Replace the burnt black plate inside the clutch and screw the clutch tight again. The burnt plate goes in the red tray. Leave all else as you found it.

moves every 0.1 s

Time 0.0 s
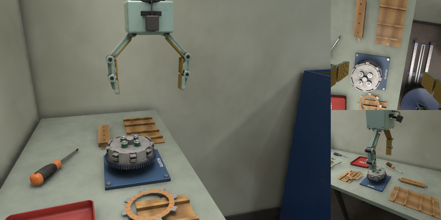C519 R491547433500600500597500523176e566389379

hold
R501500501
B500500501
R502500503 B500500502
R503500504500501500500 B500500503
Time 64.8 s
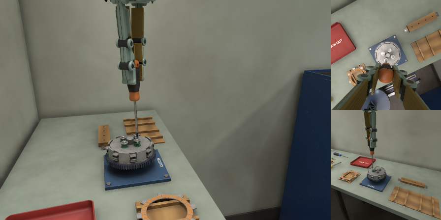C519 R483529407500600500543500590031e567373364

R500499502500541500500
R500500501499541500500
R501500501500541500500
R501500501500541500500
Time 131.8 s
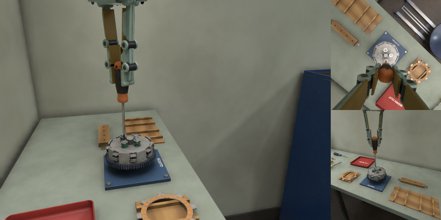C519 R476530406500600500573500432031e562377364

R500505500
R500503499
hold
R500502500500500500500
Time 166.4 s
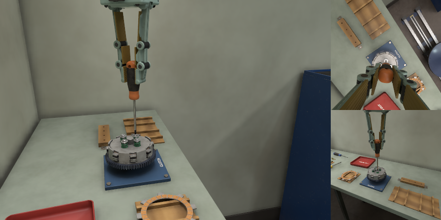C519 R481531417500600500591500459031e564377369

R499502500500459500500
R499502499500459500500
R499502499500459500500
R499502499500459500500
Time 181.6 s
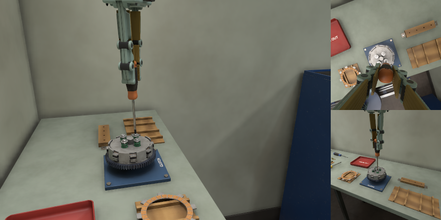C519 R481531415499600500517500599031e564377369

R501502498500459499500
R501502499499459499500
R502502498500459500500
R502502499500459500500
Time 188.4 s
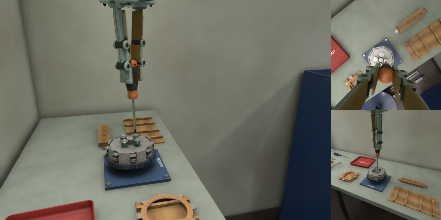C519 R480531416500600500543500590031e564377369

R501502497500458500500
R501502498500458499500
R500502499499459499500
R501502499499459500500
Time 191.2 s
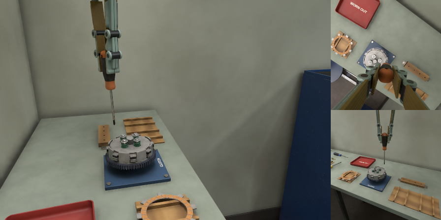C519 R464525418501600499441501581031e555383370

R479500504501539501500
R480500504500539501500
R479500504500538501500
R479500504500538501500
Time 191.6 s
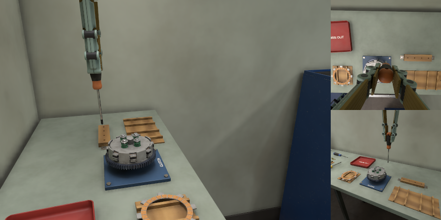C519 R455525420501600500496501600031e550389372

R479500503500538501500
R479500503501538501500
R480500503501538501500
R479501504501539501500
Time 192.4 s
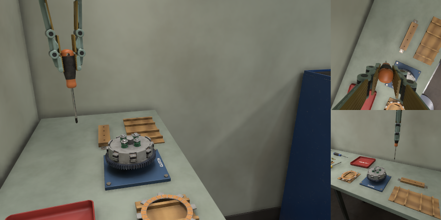C519 R437524423501600500590500543031e537401375

R479501504500538501500
R481501503501537501500
R486505503503532501500
R492511502505525500500
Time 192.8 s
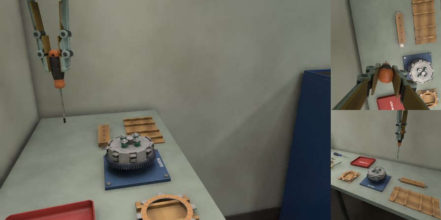C519 R430525425501600501599499490031e532408376

R497522501510515499500
R499532500514506498500
R500537500518502497500
R501539500518500496500
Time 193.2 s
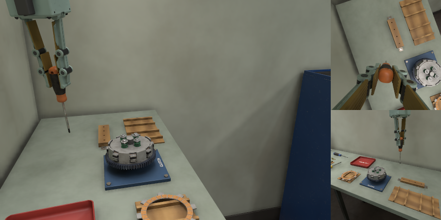C519 R429538425505598518597500475031e527411370

R500535499516499496500
R500530500513499497500
R500525499508499498500
R500523500504499499500
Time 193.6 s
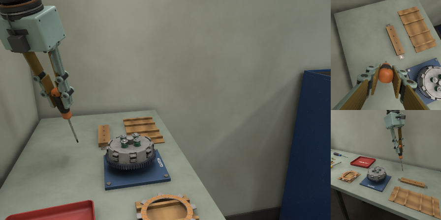C519 R429550425509593534597500475031e520417363

R501519500
R501514499
R499509495499500501500
R497507490497500501500
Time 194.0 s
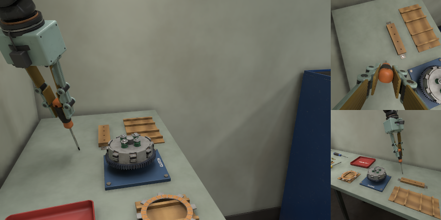C519 R429558425509593537597500476031e518419363

R496511483494500502500
R494517477491500502500
R494523475490500502500
R494527475489500502500
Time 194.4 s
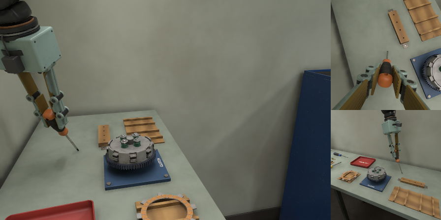C519 R426563415507595529597500476031e517421362

R495530477488500503500
R495530480488500503500
R496532483488500503500
R496534486488500503500
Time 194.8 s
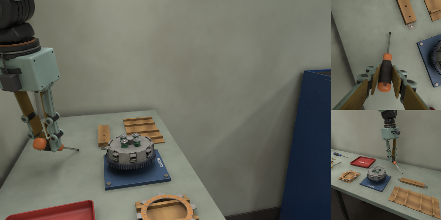C519 R424576406504599515597500475031e514426364

R497533489489500503500
R498532493490500503500
R499525496492500503500
R500515499494500502500
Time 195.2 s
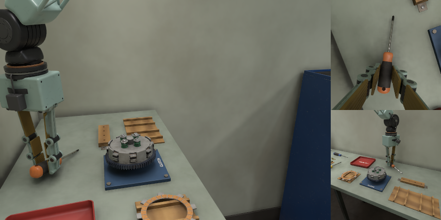C519 R423589403501600503597500475031e512433369

R500507500
hold
hold
hold
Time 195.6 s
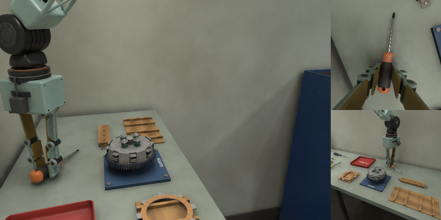C519 R423591403500600501597500475031e511435370

R500500500499500501519
hold
R500501500499500500500
R500501500
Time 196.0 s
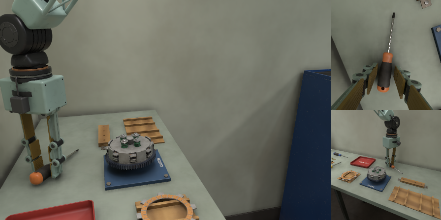C519 R423591403500600500597500475050e512434371

hold
hold
hold
hold
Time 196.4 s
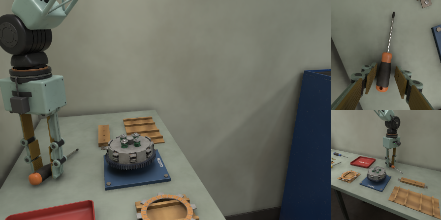C519 R423591403500600500597500475050e512435371

R500494500
R500486500
R502473500
R506464501500499500500
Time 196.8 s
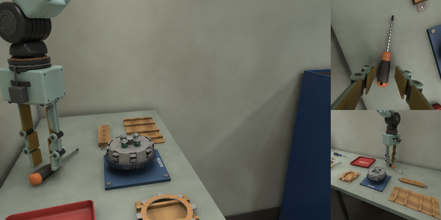C519 R423583403499600500597501475050e514431370

R516460502500496500500
R527462504500493499540
R540473506500490499540
R549485508499488499540
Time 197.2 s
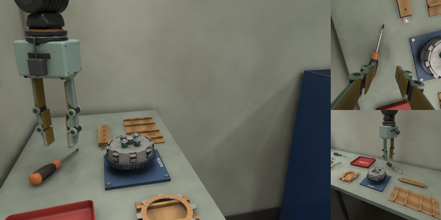C519 R437569405498600501599502487060e524414370

R554495508499487499540
R555499508500486498540
R556500508500486497540
R555499509500487497540
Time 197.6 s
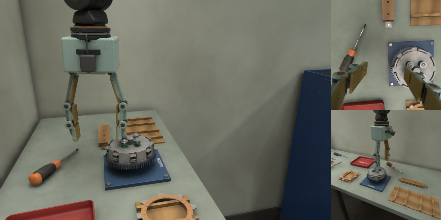C519 R461568408498600501600502508105e537401372

R550501508499488498539
R544501507499489498500
R531501505500492497500
R519500503500495497500
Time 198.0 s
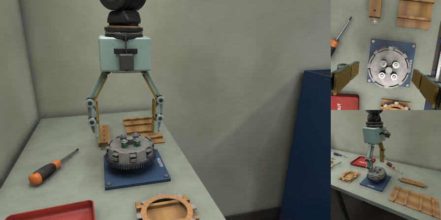C519 R477568410498600500598502522138e546393375

R508501501
hold
R499501500
hold
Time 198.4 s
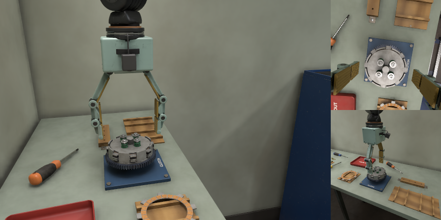C519 R478568410500600500597500523138e546393375

hold
hold
hold
R499500500
hold
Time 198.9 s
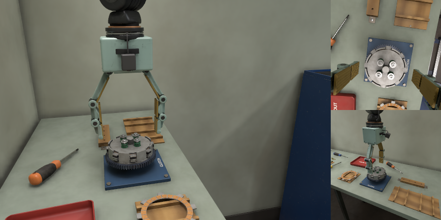C519 R478568410500600500597500523138e546393375

hold
hold
R500504500
R500508500
R499515500
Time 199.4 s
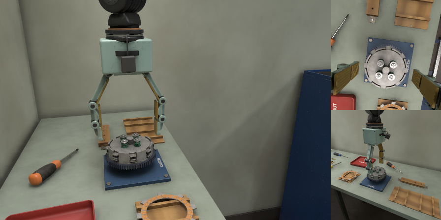C519 R478570410500600500597500523138e545394376

R500519500
R500517500
R500511500
R500504500
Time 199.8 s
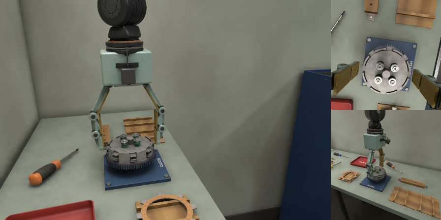C519 R478576410500600500597500523138e542398377

R500502500
hold
hold
R500500500500500500482
hold
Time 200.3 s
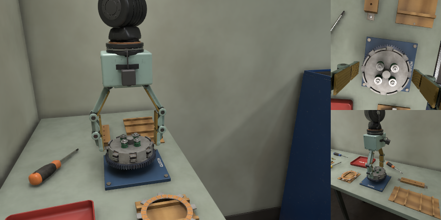C519 R478577410500600500597500523138e541398377

hold
hold
hold
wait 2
R500499500500500501490
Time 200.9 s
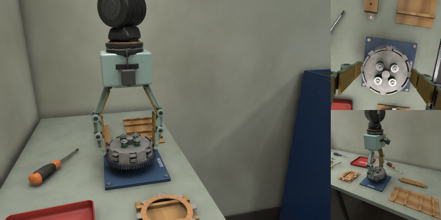C519 R478577411501600500597499523127e541398377

R500498500
R500497500
R500495500
R500495500
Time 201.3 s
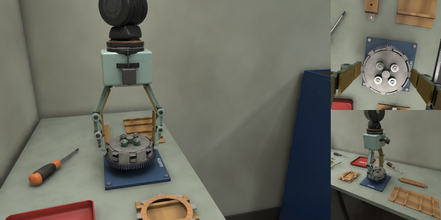C519 R478576410500600500597500523127e542398377

R500496500
hold
hold
hold
R500497500
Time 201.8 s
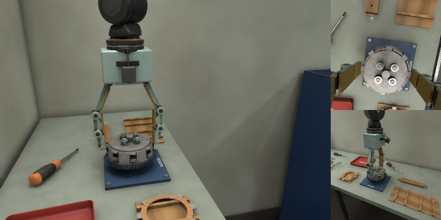C519 R478575410500600500597500523127e543397377

R500494500
R500488500
R500484500
R499481501
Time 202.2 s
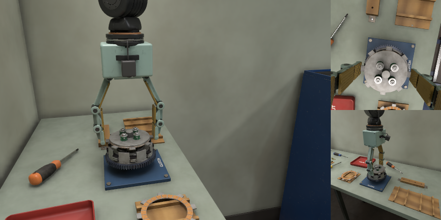C519 R478571410499600500597500523127e545395376

R498482502
R497486506
R494491511
R491497516
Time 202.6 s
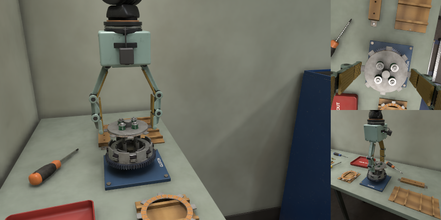C519 R477565413500600500597500523127e547393376

R489499520
R486499525
R484499529
R482500532
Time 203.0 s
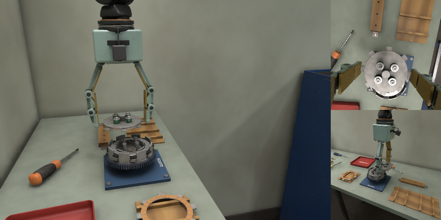C519 R471564423501600499597500523127e544398382

R482500533
R481500533
R481500533
R482502533
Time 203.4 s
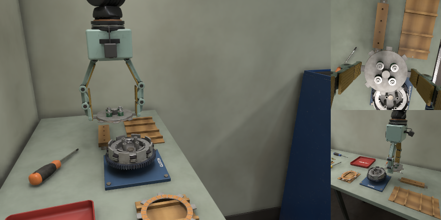C519 R463565438501600499597499523127e541406390

R482504533
R482509533
R481514534
R481521533
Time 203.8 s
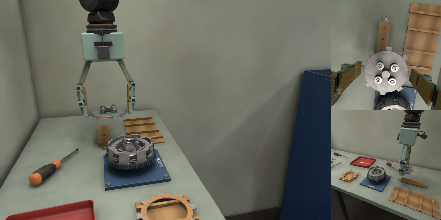C519 R455568452501600499597499523127e536418398

R482525532
R484527529
R486527526
R488524520
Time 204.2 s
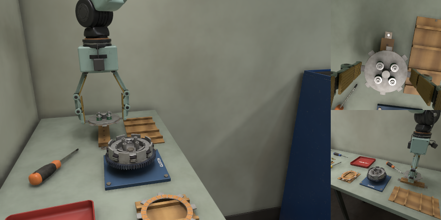C519 R448579465501600499597499523127e530435407

R491518515
R494511510
R496506506
R499503502
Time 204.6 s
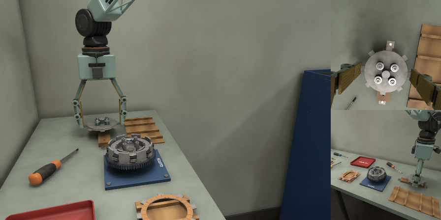C519 R445585470500600500597500523127e528442410

hold
R500499500
hold
hold
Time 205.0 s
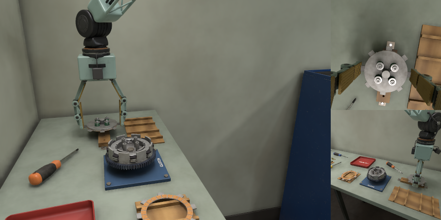C519 R445586470500600500597500523127e528442410

hold
R500500500
R500502500
R500505500
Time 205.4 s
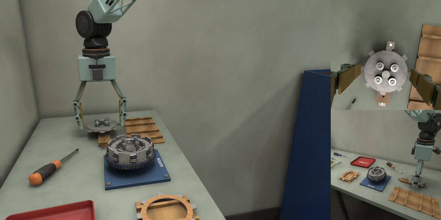C519 R445587470500600500597500523127e528443410

R500507500
R500507500
R500506500
R500505500
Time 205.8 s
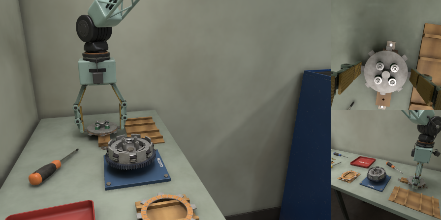C519 R445590470500600500597500523127e527445410

R500504500
R500502500
R500501500
hold
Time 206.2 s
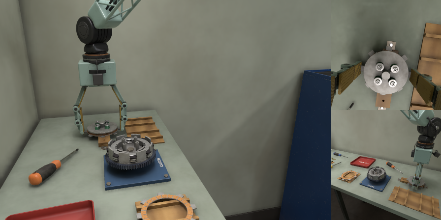C519 R445591470500600500597500523127e527445411

hold
R500500500500500500511
hold
hold
hold
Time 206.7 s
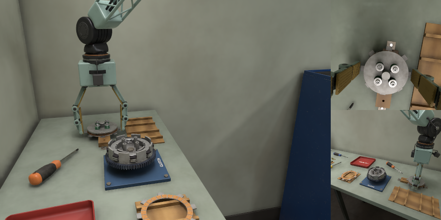C519 R445591470500600500597500523138e527445411

hold
hold
R500494500
R501486499
R501473498
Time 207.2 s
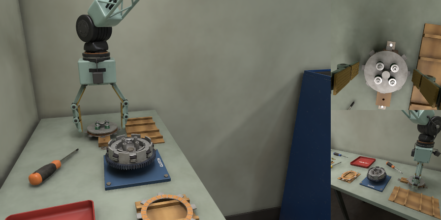C519 R445588470500600500597500523138e528444410

R503464495
R508463486
R513467476
R519479465
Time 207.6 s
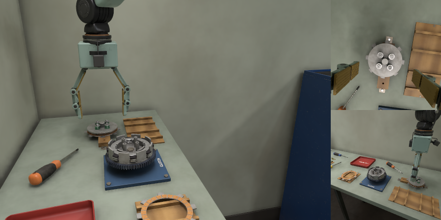C519 R448574465499600501597501523138e532429405

R524489456
R526497452
R527498451
R528500450
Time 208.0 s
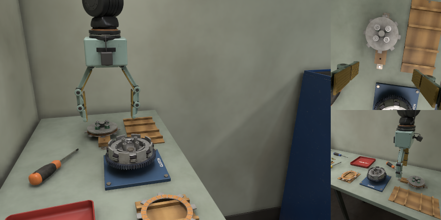C519 R459571445498600501597502523138e538412393

R528500450
R527500451
R527500451
R525500456
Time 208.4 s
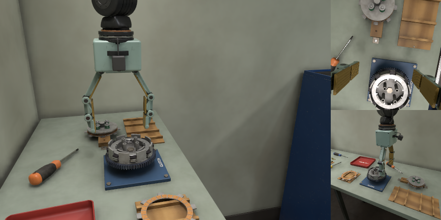C519 R471571423498600502597501523138e543400382

R521500462
R515501473
R509501483
R503501493
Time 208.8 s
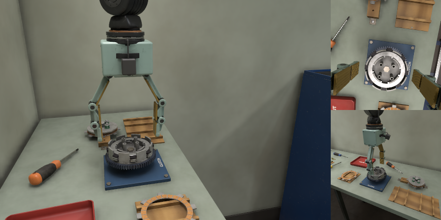C519 R478570411498600501597501523138e545394375

hold
hold
R500504501
R500507500
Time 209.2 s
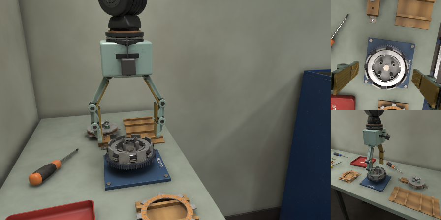C519 R478571410500600500597500523138e544395376

R500513500
R500516500
R500514500
R500508500
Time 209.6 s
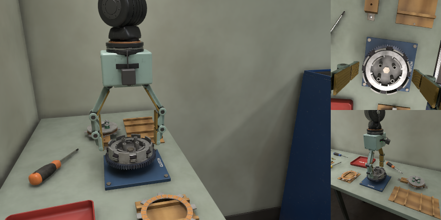C519 R478577410500600500597500523138e542398378

R501504500
hold
R500500500
hold
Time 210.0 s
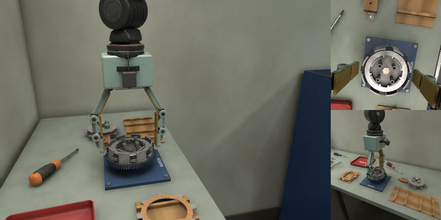C519 R478578410500600500597500523138e541399378

R500500500500500500482
hold
hold
hold
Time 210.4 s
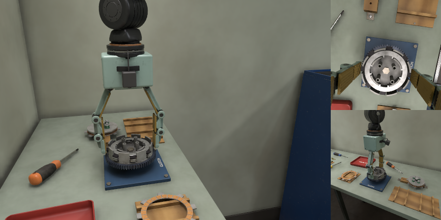C519 R478578411500600500597500523128e541399378

hold
hold
hold
R500499500500500500490
R500497500
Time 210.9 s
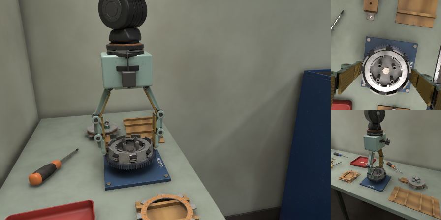C519 R478578410500600500597500523127e541399378

R500494500
R500493500
R500494500
R500494500
